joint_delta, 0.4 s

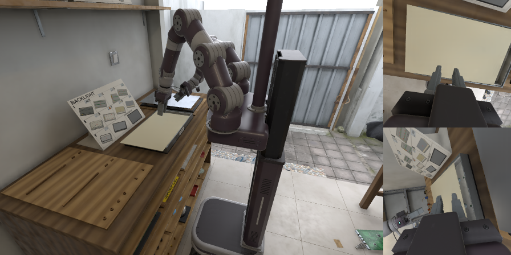R joints 46 56 15 87 -112 -68 99, 468 -330 130, 48 73 -48, -6 -52 -85, 24. L joints -33 33 4 112 -18 22 49, 427 -19 174, 21 0 -98, 0 -100 0, 29. Torso joints 765. Base. Camera -40 866 637, 28 -82 -50, -95 -31 -1

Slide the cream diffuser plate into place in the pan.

R565483546559626470443500 L465627549350298454731481 B500500500
